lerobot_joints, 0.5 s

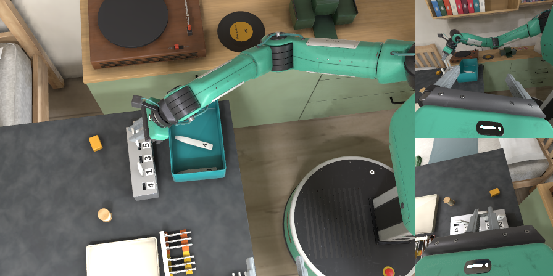R joints 63 23 -48 79 -145 73 32, 835 -165 173, 69 10 -72, 13 -99 -1, 19. L joints 25 32 6 118 -68 86 -52, 489 204 295, 5 -98 -17, -97 -1 -26, 110. Torso joints 592. Camera 644 269 1338, -1 -33 -94, -100 4 0
{"right_j1.pos": 63.5, "right_j2.pos": 23.4, "right_j3.pos": -48.4, "right_j4.pos": 78.7, "right_j5.pos": -144.7, "right_j6.pos": 73.2, "right_j7.pos": 31.8, "right_grip.pos": 17, "left_j1.pos": 25.5, "left_j2.pos": 31.6, "left_j3.pos": 5.7, "left_j4.pos": 117.6, "left_j5.pos": -67.6, "left_j6.pos": 86.0, "left_j7.pos": -52.2, "left_grip.pos": 100, "t1.pos": 592.1}

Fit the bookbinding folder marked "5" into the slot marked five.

{"right_j1.pos": 63.7, "right_j2.pos": 23.0, "right_j3.pos": -48.5, "right_j4.pos": 77.1, "right_j5.pos": -144.0, "right_j6.pos": 73.7, "right_j7.pos": 31.6, "right_grip.pos": 8, "left_j1.pos": 25.5, "left_j2.pos": 31.6, "left_j3.pos": 5.6, "left_j4.pos": 117.6, "left_j5.pos": -67.7, "left_j6.pos": 86.0, "left_j7.pos": -52.2, "left_grip.pos": 100, "t1.pos": 592.1}
